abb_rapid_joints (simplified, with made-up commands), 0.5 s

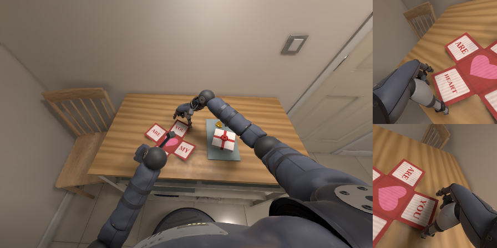R joints 41 23 -42 77 59 -64 -14, 602 -90 47, -10 11 -99, 71 71 0, 67, tips 15 -9 124, 16 102 125, 6 43 74, -10 40 66, -22 39 59. L joints 5 4 -40 117 -31 -105 76, 425 87 41, 10 -10 -99, -71 -70 0, 67, tips 15 9 124, 15 -102 125, 7 -44 74, -10 -40 66, -21 -39 59. Torso joints 732. Base. Head -12 52. Camera 125 -15 636, 61 -12 -78, -20 -98 0
T_ROB_R: MoveAbsJ [41.5,22.9,-41.6,77.0,58.5,-63.8,-14.1], v10, fine, tool0;
T_ROB_R: g_MoveTo 66.7;
T_ROB_R: Set_thumb [15.2,-9.0,124.0];
T_ROB_R: Set_index [15.5,102.2,124.9];
T_ROB_R: Set_middle [6.4,43.3,74.0];
T_ROB_R: Set_ring [-9.9,40.1,66.2];
T_ROB_R: Set_little [-21.5,39.2,59.2];
T_ROB_L: MoveAbsJ [4.8,4.2,-40.1,117.3,-30.8,-104.6,76.4], v10, fine, tool0;
T_ROB_L: g_MoveTo 66.7;
T_ROB_L: Set_thumb [14.8,8.7,124.1];
T_ROB_L: Set_index [14.8,-102.2,124.8];
T_ROB_L: Set_middle [6.5,-43.7,74.2];
T_ROB_L: Set_ring [-9.8,-40.1,65.8];
T_ROB_L: Set_little [-21.2,-39.0,59.4];
Set_torso [731.6];
Set_base [0.0,0.0,0.0];
Set_head [-11.5,51.7];

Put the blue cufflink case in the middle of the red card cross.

T_ROB_R: MoveAbsJ [40.8,26.4,-38.6,83.9,58.0,-66.1,-6.4], v100, fine, tool0;
T_ROB_R: Set_thumb [15.3,-9.2,124.1];
T_ROB_R: Set_index [15.5,102.4,125.2];
T_ROB_R: Set_middle [6.4,43.3,74.1];
T_ROB_R: Set_ring [-10.1,40.4,65.5];
T_ROB_R: Set_little [-20.8,38.9,58.4];
T_ROB_L: MoveAbsJ [-0.7,8.5,-38.5,123.7,-29.7,-99.2,79.4], v60, fine, tool0;
T_ROB_L: Set_thumb [15.0,9.3,123.4];
T_ROB_L: Set_index [14.8,-101.9,124.6];
T_ROB_L: Set_middle [6.6,-43.1,73.8];
T_ROB_L: Set_ring [-10.1,-40.1,65.5];
T_ROB_L: Set_little [-21.0,-38.8,59.0];
